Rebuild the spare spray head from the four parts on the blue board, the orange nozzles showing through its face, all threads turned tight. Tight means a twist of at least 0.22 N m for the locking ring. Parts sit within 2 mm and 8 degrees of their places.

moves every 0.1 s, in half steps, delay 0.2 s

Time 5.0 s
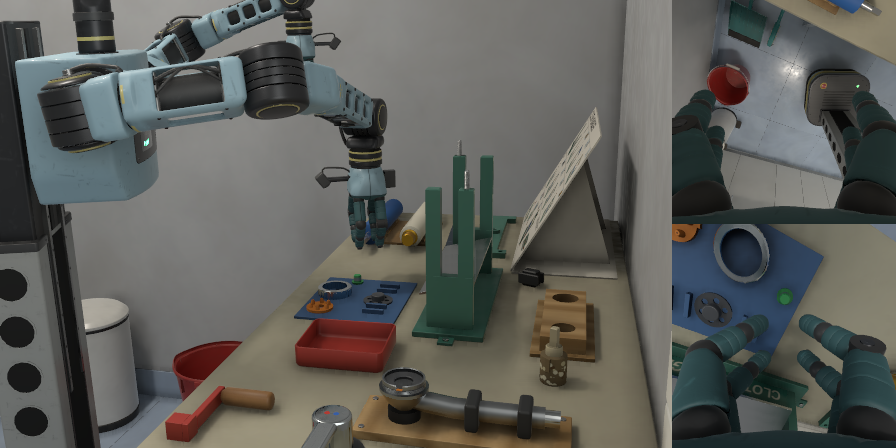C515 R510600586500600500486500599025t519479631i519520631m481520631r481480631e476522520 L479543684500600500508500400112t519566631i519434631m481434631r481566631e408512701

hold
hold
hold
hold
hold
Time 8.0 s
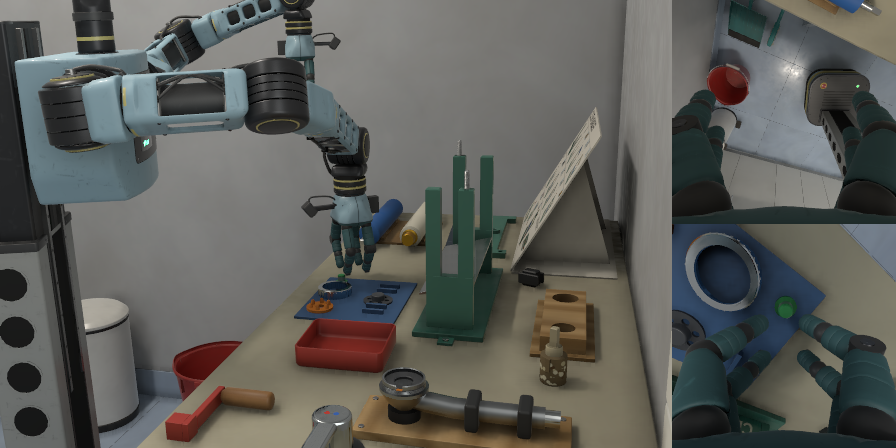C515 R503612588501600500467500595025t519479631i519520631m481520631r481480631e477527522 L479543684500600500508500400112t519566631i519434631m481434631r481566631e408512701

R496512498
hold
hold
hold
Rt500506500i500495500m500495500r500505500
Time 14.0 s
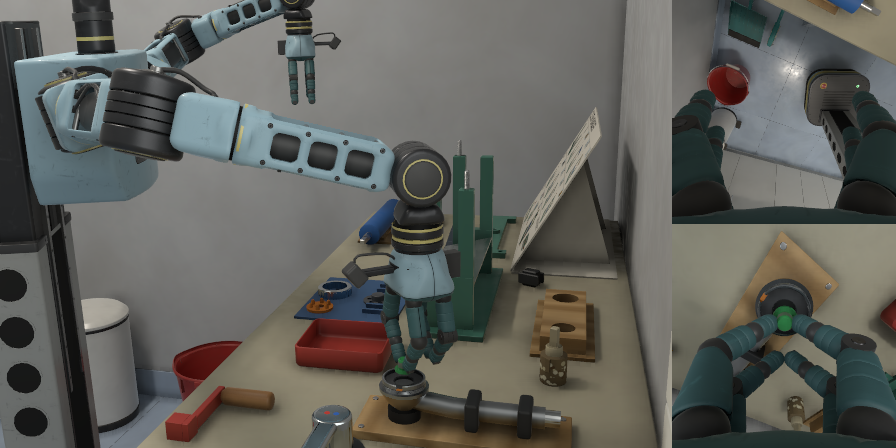C515 R521600461500600500465500594010t519488631i519514631m481508629r481492629e447525461 L479543683500600500508500400112t519566631i519434631m481434631r481566631e408512701

Ri500496499
Rt500504499i500495498m500499500r500501500
Rt500506498i500492497m500496498r500504498
Ri500491497
Rt500504499i500493498m500497499r500503499
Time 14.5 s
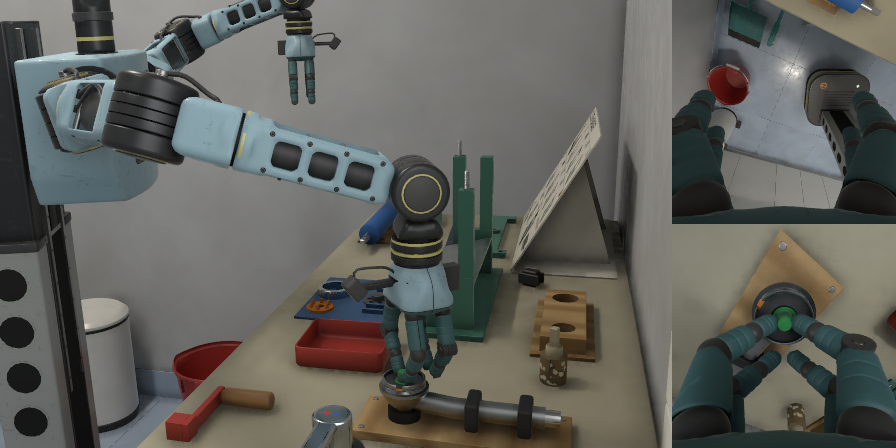C515 R521603461500600500465500594011t519488631i519514631m481510630r481490630e447526461 L479543683500600500508500400112t519566631i519434631m481434631r481566631e408512701

Rt500501500i500498500m500501501r500499501
Rt500499500i500501500m500504501r500496501
R498498499t500496500i500503500m500506501r500494501
Rt500494500i500505500m500507501r500493501
Rt500489499i500511499m500511501r500489501
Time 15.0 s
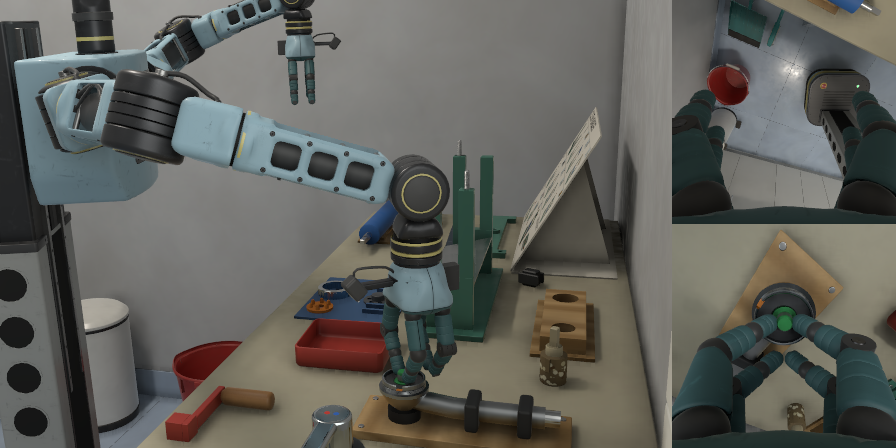C515 R521603461500600500465500594012t519487631i519515631m481509629r481491629e447526461 L479543683500600500508500400112t519566631i519434631m481434631r481566631e408512701

Rt500491500i500507500m500510501r500490501
hold
Rt500494501i500504501
Ri500505501m500502500r500498500
Rt500494501i500506501
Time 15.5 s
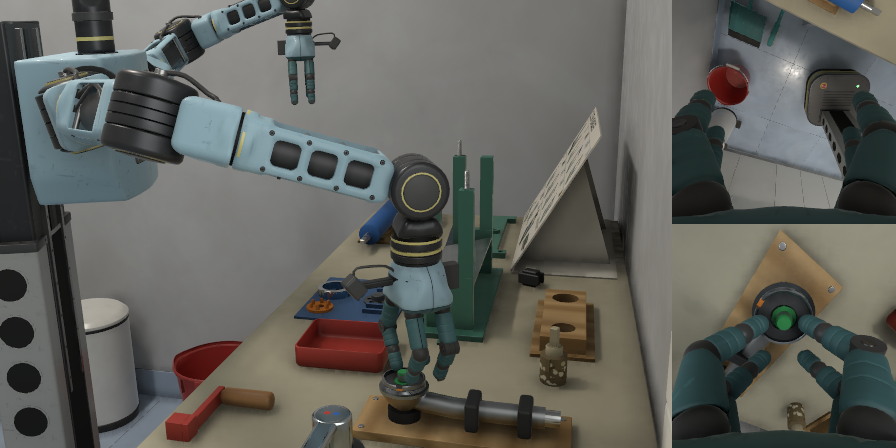C515 R521603461500600500465500594025t519480630i519520630m481521631r481479631e447526461 L479543684500600500508500400112t519566631i519434631m481434631r481566631e408512701

R498500499r500499500
R498494499t500493501i500507501
R498472499500498500500
R495448507500494500500i500507501
R486428538501486498500t500499501i500502501
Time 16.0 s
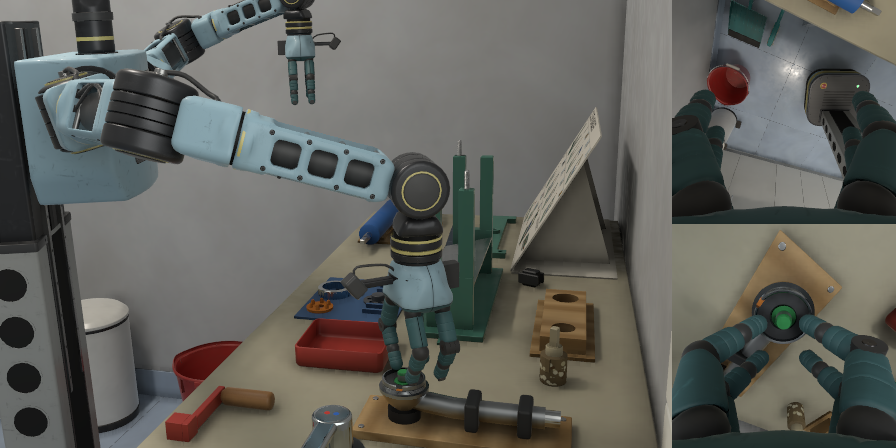C515 R521602461500600500465500594028t519477630i519522630m481522631r481477631e447526461 L479543684500600500508500400112t519566631i519434631m481434631r481566631e408512701

R472422577500476500500t500503500i500498500
R459436615500470500500t500504500
R451458640500468500500
R446478655502468501500e497484501
R444492661502470501500i500499500
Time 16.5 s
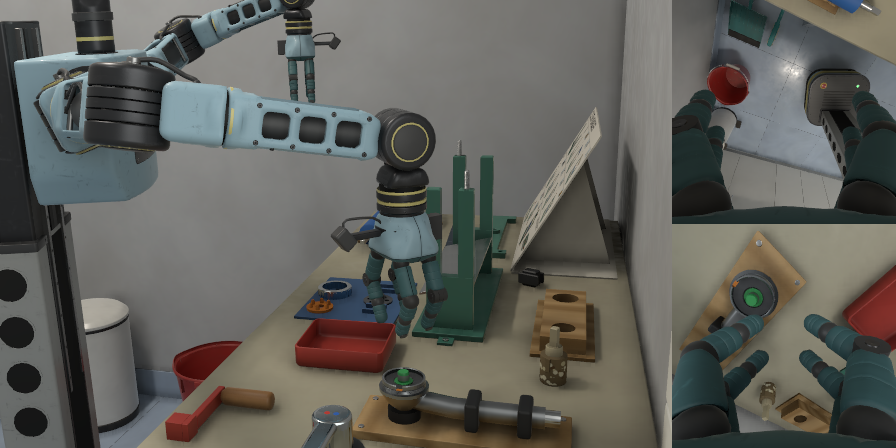C515 R517590473501600500454501589033t519476631i519524631m481523631r481477631e443522458 L479543683500600500508500400112t519566631i519434631m481434631r481566631e408512701

R441496664501470503500
R441498664501470503500
R441500664501470503500
R441500664504470502500
R441502664504470502500e565474557
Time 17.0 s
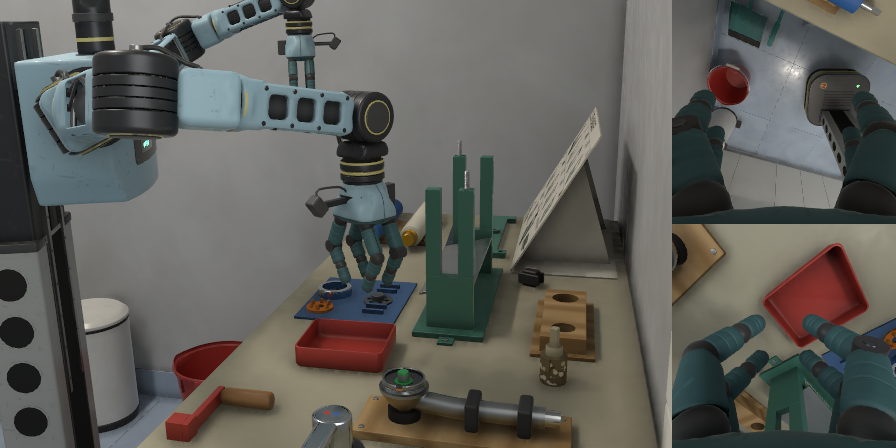C515 R506588505501600499436501577031t519477631i519523631m481523631r481477631e444519460 L479543683500600500508500400112t519566631i519434631m481434631r481566631e408512701

R441504664504470502500
R441516662502470501500
R444532656502468501500
R450564635502466501500
R459592609504464502500
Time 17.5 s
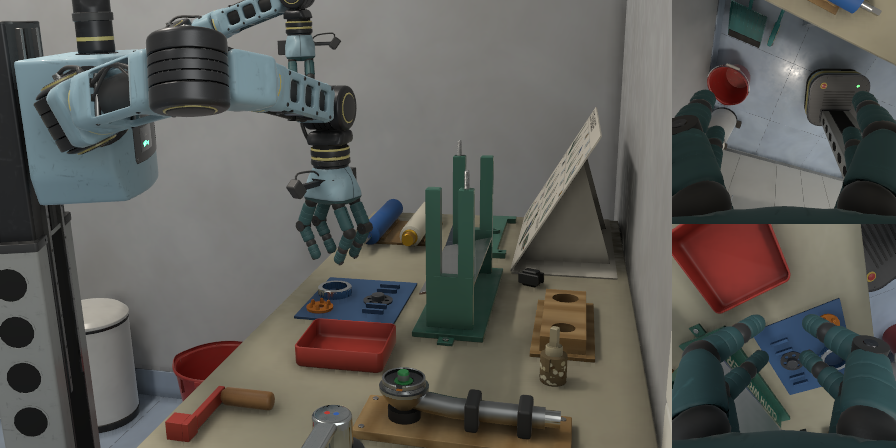C515 R495589537501600499422501562031t519477631i519523631m481523631r481477631e457515471 L479543684500600500508500400112t519566631i519434631m481434631r481566631e408512701

R471598570504470502500e549536570
R481586540504476502500
R489558517
hold
hold
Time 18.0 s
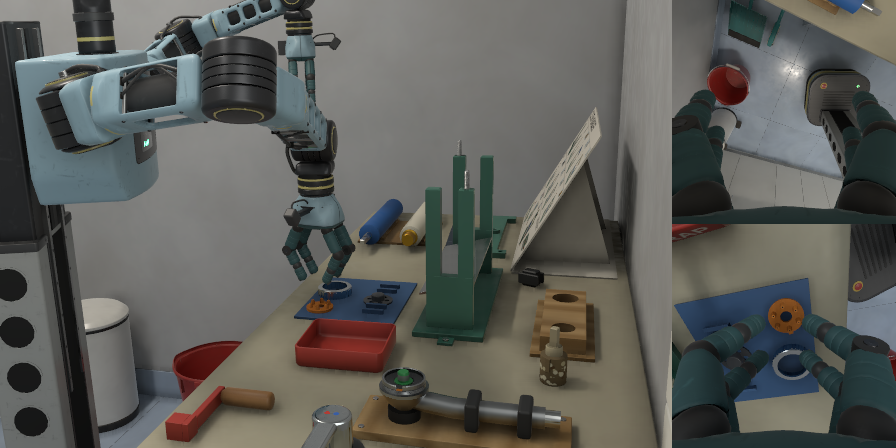C515 R489605555500600499411500545031t519477631i519523631m481523631r481477631e469519487 L479543684500600500508500400112t519566631i519434631m481434631r481566631e408512701

R498504499
hold
hold
hold
hold
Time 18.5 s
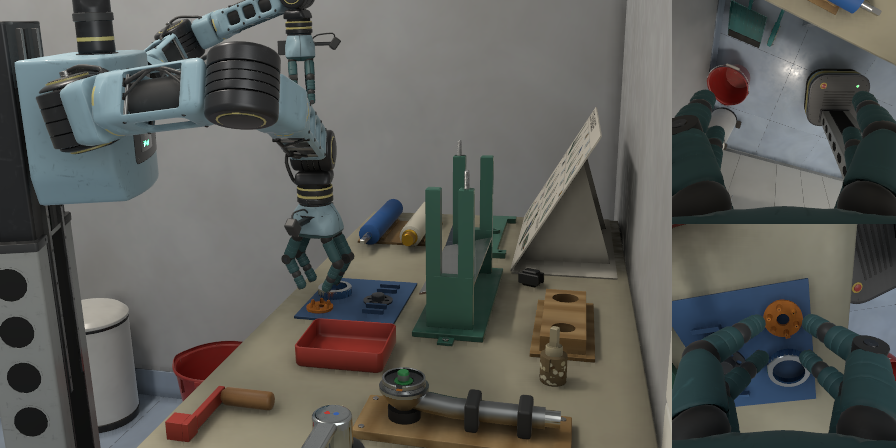C515 R488608555500600500410500543031t519477631i519523631m481523631r481477631e470520488 L479543684500600500508500400112t519566631i519434631m481434631r481566631e408512701

R499498497
hold
hold
R498520495
R496542494
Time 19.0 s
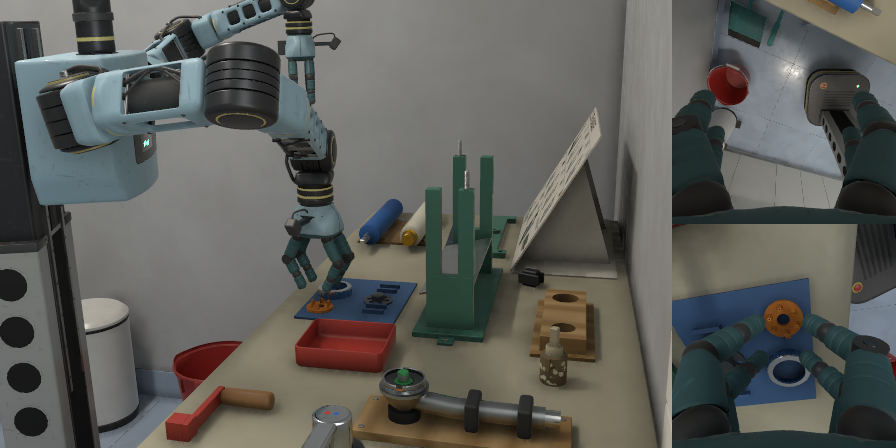C515 R488608555500600500410500543031t519477631i519523631m481523631r481477631e470520488 L479543684500600500508500400112t519566631i519434631m481434631r481566631e408512701

R496552494
R498548495
R497532497
hold
hold
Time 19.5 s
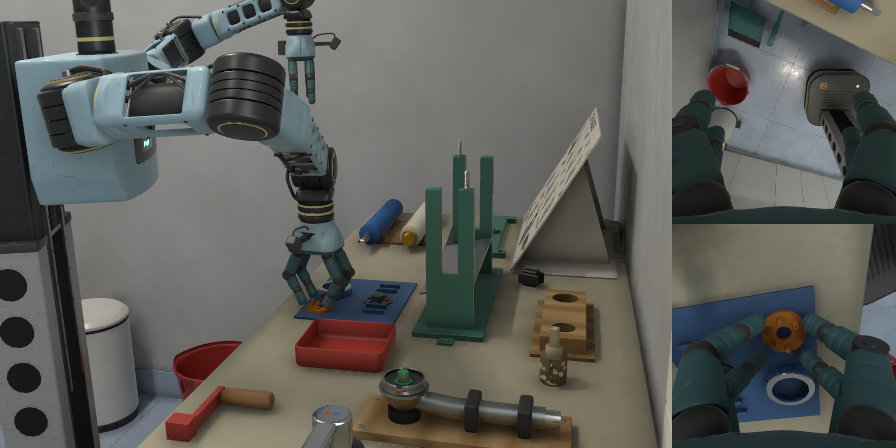C515 R488615555500600500410500543031t519477631i519523631m481523631r481477631e470524489 L479543684500600500508500400112t519566631i519434631m481434631r481566631e408512701

R498500499
hold
hold
Rt500506500i500495500m500491500r500504500
hold
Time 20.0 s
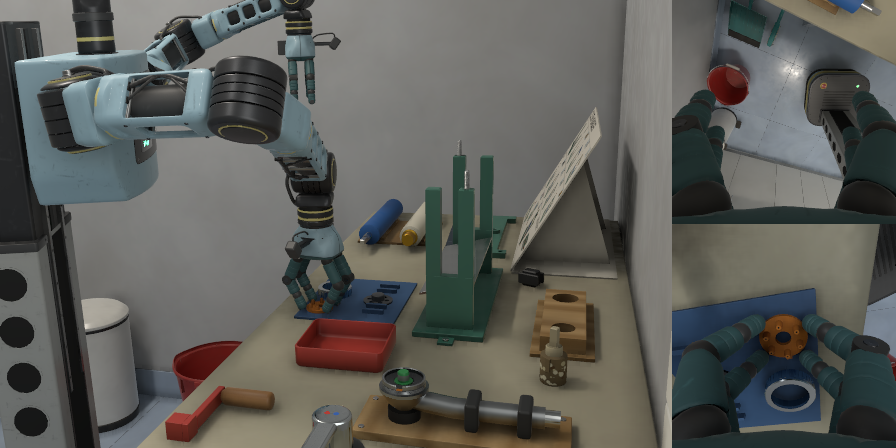C515 R488617555500600500410500543031t519477631i519523631m481523631r481477631e471525489 L479543684500600500508500400112t519566631i519434631m481434631r481566631e408512701

Rt500506500i500495500m500496500r500504500
Rt500501500i500495500m500496500r500504500
Ri500495500r500504500
Ri500498500r500504500
Rt500504499i500496499m500497499r500503499
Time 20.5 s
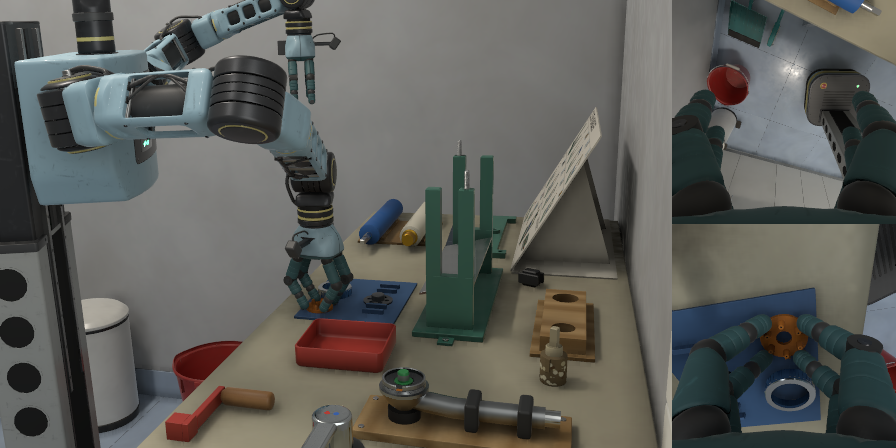C515 R488616555500600500410500543021t519482632i519518631m481516631r481481631e471525489 L479543684500600500508500400112t519566631i519434631m481434631r481566631e408512701

Rt500508498i500492497m500493497r500508497
Rt500510497i500487495m500488495r500513495
Rt500509497
R499488497500498500500
R499466497500496500500
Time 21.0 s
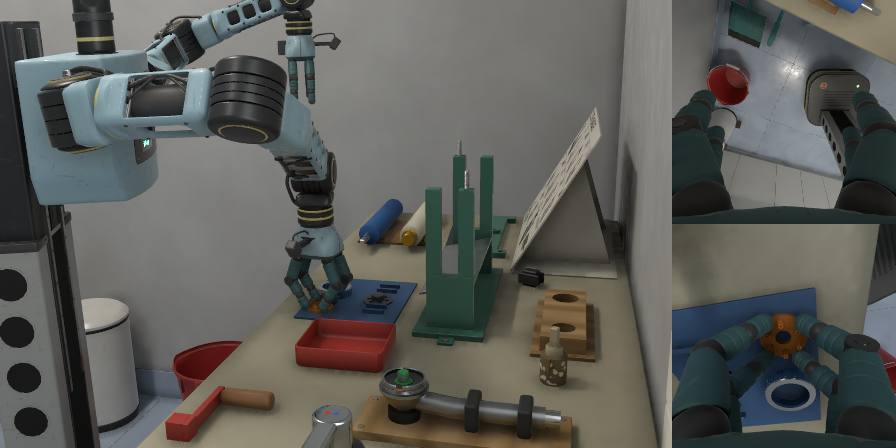C515 R488616555500600500410500543017t519483631i519517631m481515631r481483631e471525489 L479543684500600500508500400112t519566631i519434631m481434631r481566631e408512701

R500434496500478500500
R500404489500446500500
R504388474500416500500
R511384453500392500500e459452446
R521400424500380500500e450468434
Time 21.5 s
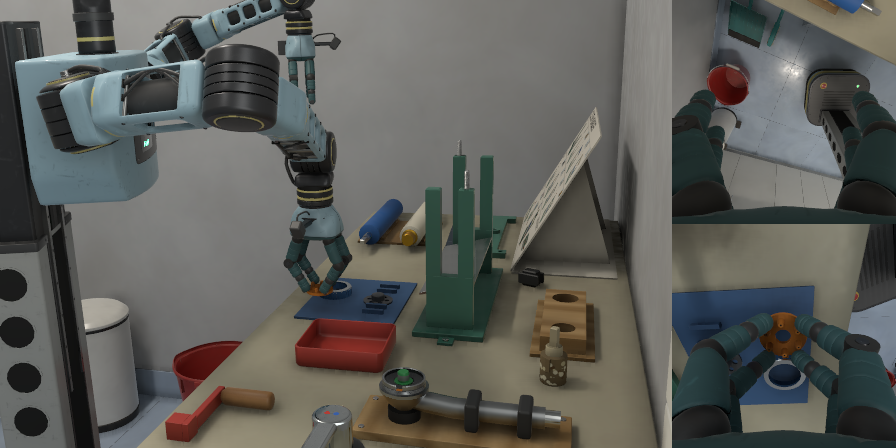C515 R488606554500600500404500528018t520483631i519517631m481514630r481484631e469521487 L479543684500600500508500400112t519566631i519434631m481434631r481566631e408512701

R528422397500374500500e439484423
R533448373500374500500e431502417
R538472358500380500500
R541488348498384499500
R541496344498386499500
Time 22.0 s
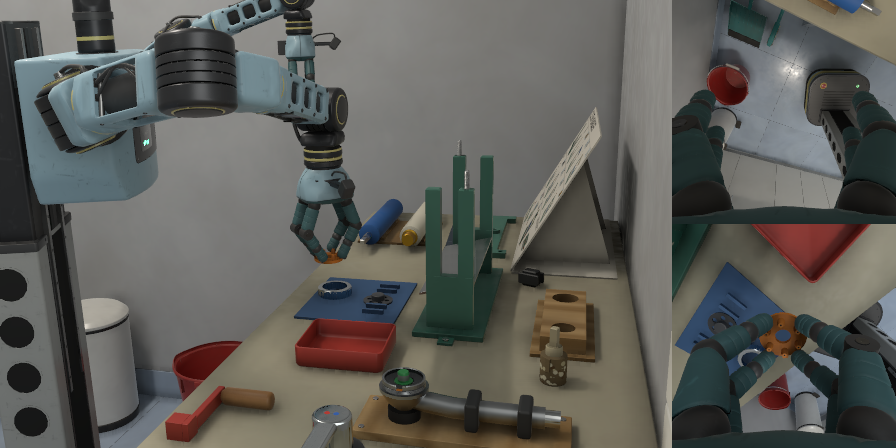C515 R494589537500600501414500448018t520483631i519517631m481514630r481484631e459515473 L479543684500600500508500400112t519566631i519434631m481434631r481566631e408512701

R542500342498386499500
R543500340498388499500
R543502340498388499500
R543502340498388499500
R543502340498388499500e472510484
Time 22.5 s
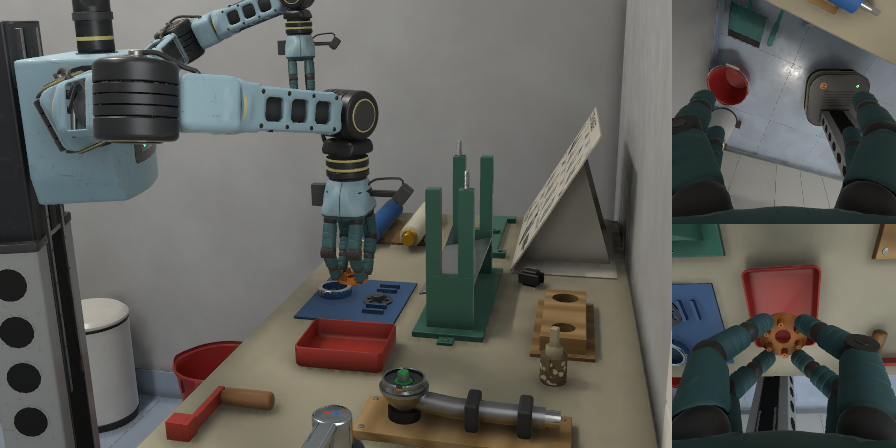C515 R503588506500600501477501403018t520483631i519517631m481514630r481484631e444521460 L479543684500600500508500400112t519566631i519434631m481434631r481566631e408512701

R543502340496388498500e486506492
R541504344496386498500e494500498
R539508349496388498500
R532516370498398499500
R524524402498416499500
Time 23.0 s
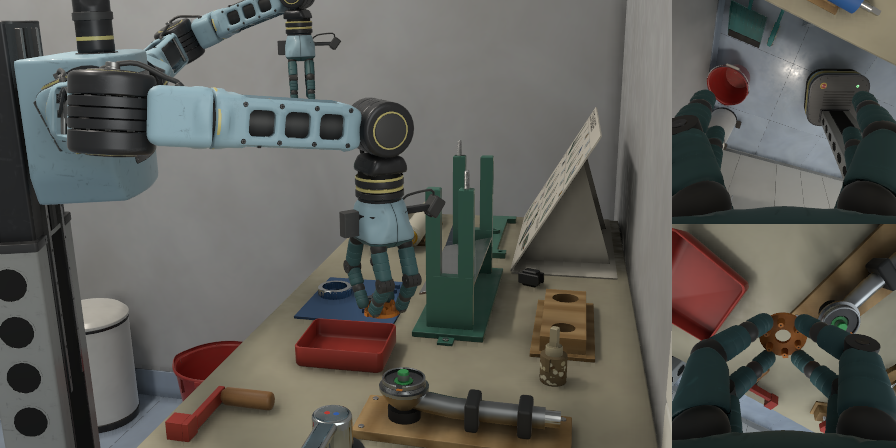C515 R512588475500600501552501414018t520483631i519517631m481514630r481484631e438523456 L479543683500600500508500400112t519566631i519434631m481434631r481566631e408512701

R515524437498440499500
hold
hold
hold
R498500499498498499500
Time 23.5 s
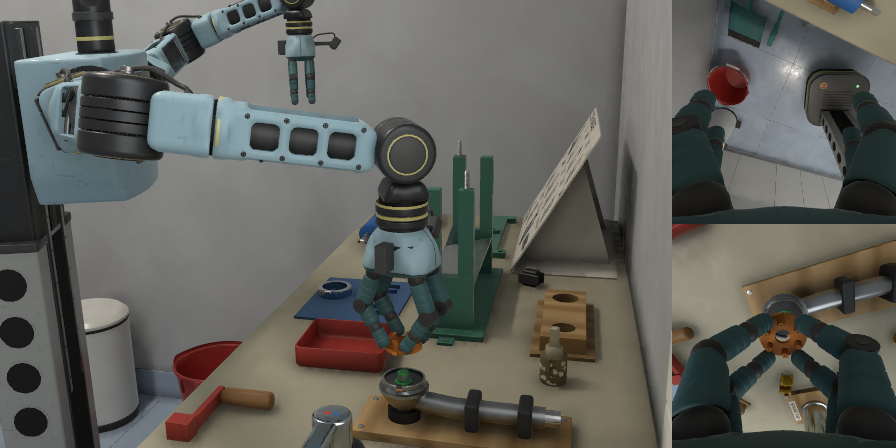C515 R516592459499600501585501448018t520483631i519517631m481514630r481484631e441525457 L479543683500600500508500400112t519566631i519434631m481434631r481566631e408512701

hold
hold
hold
hold
R497498501
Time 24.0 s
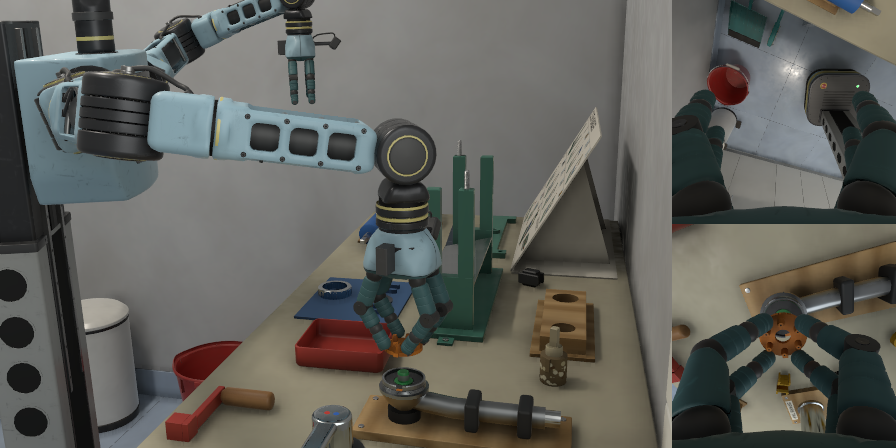C515 R516592459500600500586500449018t520483631i519517631m481514630r481484631e441525457 L479543683500600500508500400112t519566631i519434631m481434631r481566631e408512701

hold
hold
R497516501500488500500
R498532499500476500500
R500544500500472500500
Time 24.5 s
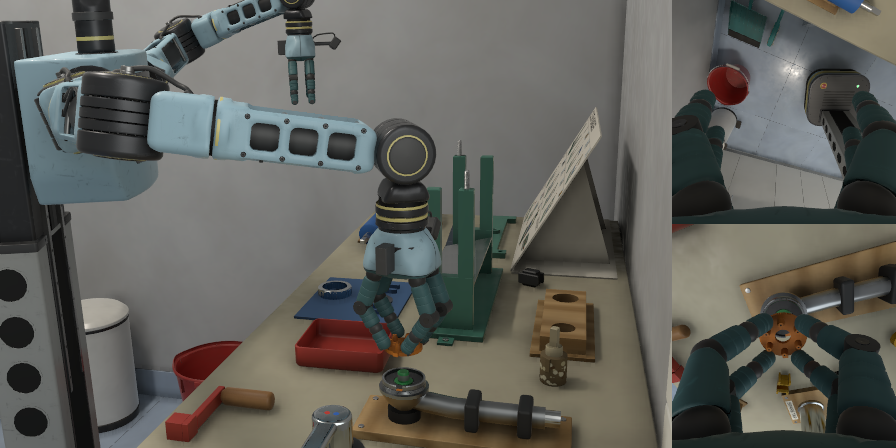C515 R516592459500600500586500449018t520483631i519517631m481514630r481484631e441525457 L479543683500600500508500400112t519566631i519434631m481434631r481566631e408512701

R498542499500476500500
R500536500
R497528501
hold
R497508501
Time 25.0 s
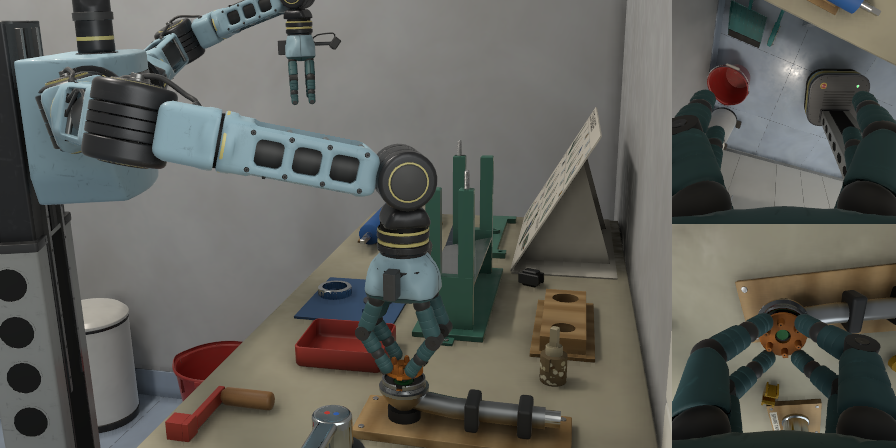C515 R517600459499600500593500462018t520483631i519517631m481514630r481484631e442526458 L479543683500600500508500400112t519566631i519434631m481434631r481566631e408512701

hold
hold
hold
Rr500511496
Rt499505498i500492497m500494498r500506498
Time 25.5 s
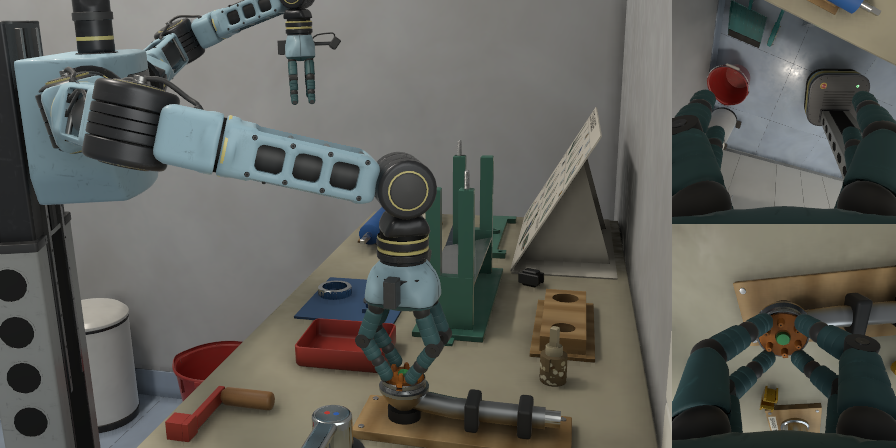C515 R516602459499600500593500463018t520483631i519517631m481514630r481484631e443527458 L479543683500600500508500400112t519566631i519434631m481434631r481566631e408512701

Rt499498500i500501499m500503500r500498500
Rt499493500i500507500m500509501r500492501
Rt499492500i500508500m500511501r500491501
hold
Rm500504500r500496500
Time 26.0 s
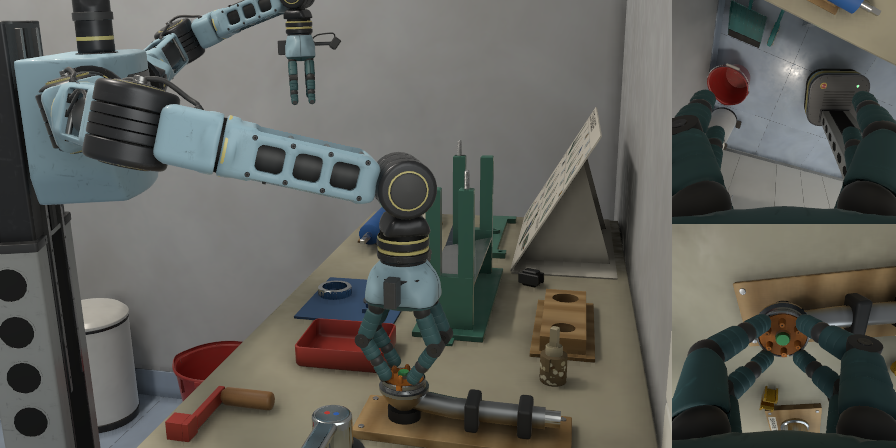C515 R517602459499600500593500463024t519480631i519519631m481518631r481480631e443527458 L479543683500600500508500400112t519566631i519434631m481434631r481566631e408512701

Rr500499500
hold
R498496499
R497490501
R497468501500506500500
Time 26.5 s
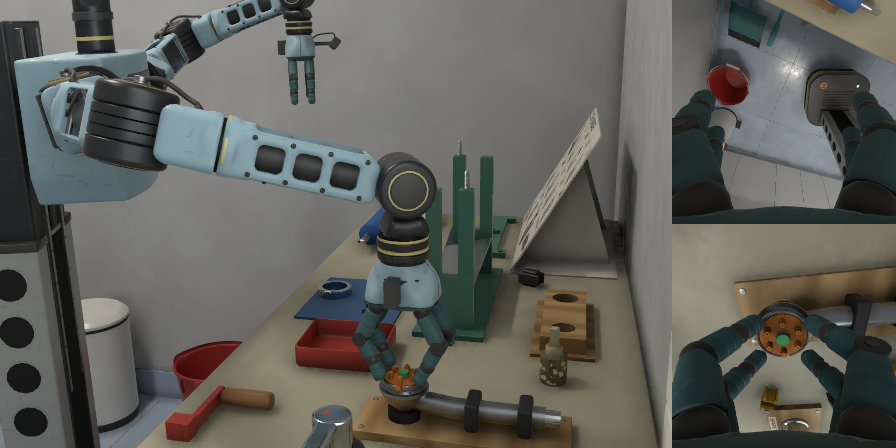C515 R516602459499600500593500463034t519475631i519525631m481524631r481475631e443527458 L479543683500600500508500400112t519566631i519434631m481434631r481566631e408512701

R492446508500516500500
R476430538500546500500
R453428571500578500500
R432444606500600500500
R419464627500608500500
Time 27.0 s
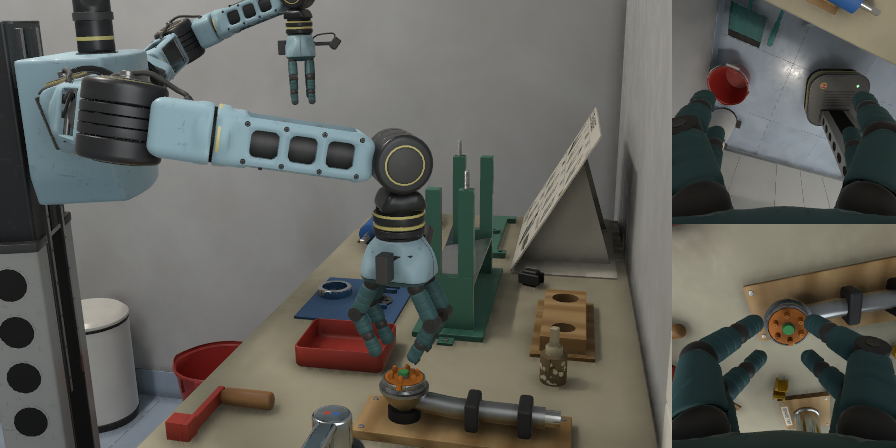C515 R515594462500600500587500450034t519475631i519525631m481524631r481475631e440526457 L479543683500600500508500400112t519566631i519434631m481434631r481566631e408512701

R414482640500606500500
R415492647502606501500e483498495
R423498654502606501500e506490502
R436500660502610501500e538476518
R458500664502612501500e569472533
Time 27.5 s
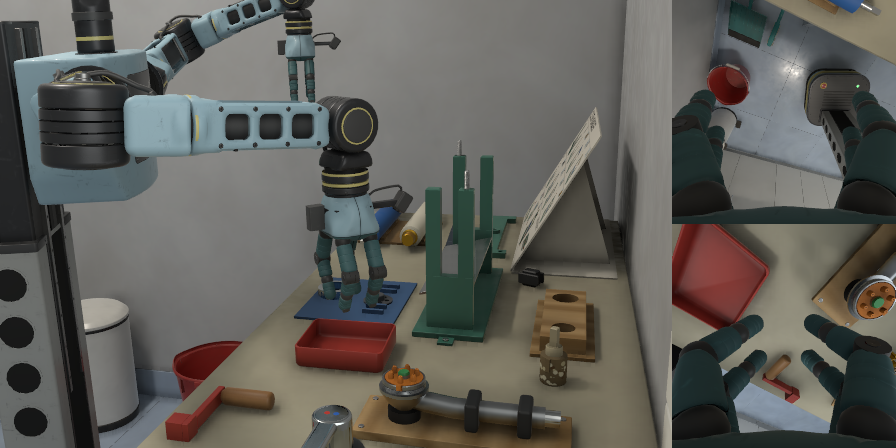C515 R500588488501600499532499405034t519475631i519525631m481524631r481475631e432526453 L479543683500600500508500400112t519566631i519434631m481434631r481566631e408512701

R480500667504614502500e596460555
R508500668504614502500e616458576
R530502666504612502500
R551502664502610501500
R564504659503608499500
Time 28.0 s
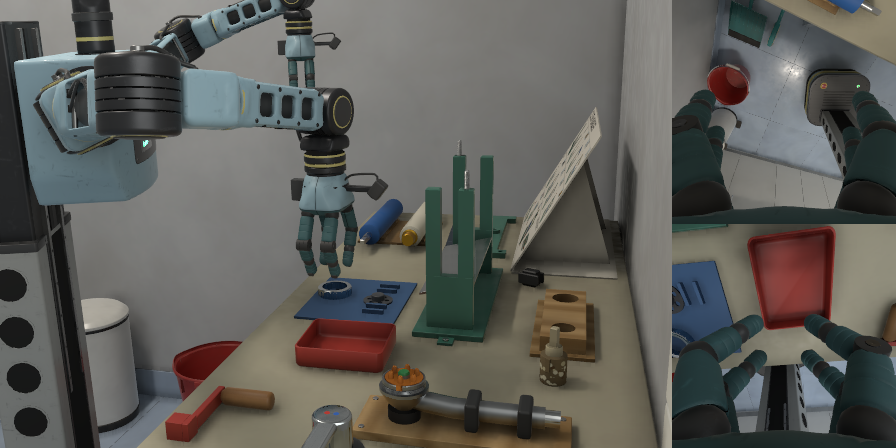C515 R495588520500600499456499410034t519475631i519525631m481524631r481475631e445520460 L479543683500600500508500400112t519566631i519434631m481434631r481566631e408512701

R572516655503610499500
R571536647503616499500
R563568626503620499500e571526631
R548594598502618496500e553540613
R530600562502598496500e535546582
